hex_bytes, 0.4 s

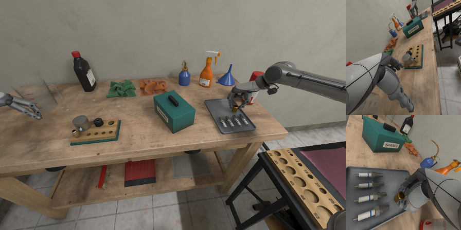R 319 441 554, 0 100 0, -83 0 56, 18, tips 16 32 134, 26 67 136, 7 65 135, -11 44 64. L -536 342 331, 0 100 0, -73 0 -68, 104, tips 9 10 133, 25 -112 135, 6 -113 135, -11 -113 131. Base. Head -8 42. Camera 645, 0 67 74, 100 0 0

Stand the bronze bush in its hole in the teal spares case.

80F81A441800800800F8280182A7FF7F97E67F77F67EF8018008037E8800800800800800800000800800800800800800800800800800800800800800800800800
